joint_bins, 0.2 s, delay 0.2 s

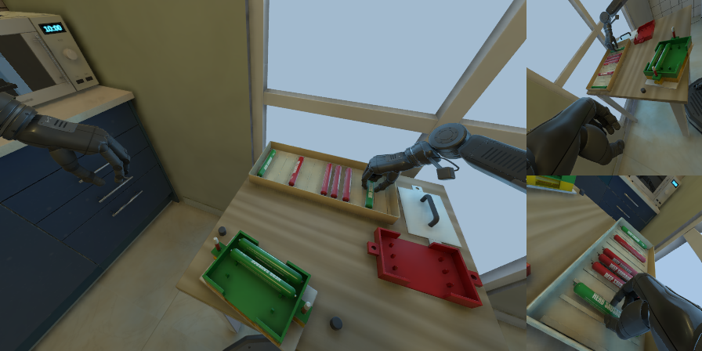R joints 104 65 -104 74 128 -63 -66, 544 -384 825, 0 0 -100, 43 90 0, 6, tips 15 33 124, 15 63 125, 6 44 72, -10 40 64, -21 39 58. L joints 97 70 -64 101 116 -84 -34, 453 298 993, 0 1 -100, -36 93 0, 17, tips 15 -31 124, 21 -63 125, 4 -63 126, -13 -63 122, -28 -66 109. Torso joints 187. Base. Head -3 35. Camera 160 -5 1272, 71 -5 -70, -6 -100 1

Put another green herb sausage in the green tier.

128 128 128 128 128 128 128 0 128 128 128 128 128 128 128 128 127 128 128 127 128 127 127 128 128 128 128 128 128 128 45 128 128 128 128 128 128 128 128 128 128 128 128 128 128 128 128 128 128 128 128 128
